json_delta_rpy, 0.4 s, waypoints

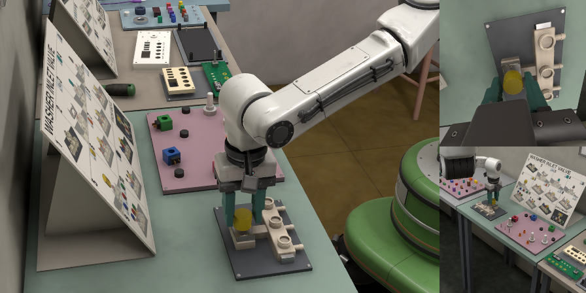R 902 113 48, 0 0 -100, -91 41 0, 40. Base. Camera 1449 757 744, -51 -66 -55, -80 60 2

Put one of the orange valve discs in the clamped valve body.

{"arm": {"position": {"x": -17.9, "y": -24.1, "z": 20.0}, "grip": 0.26}, "base": {"forward": 0.2, "left": 0.0, "turn_left": 0.0}}
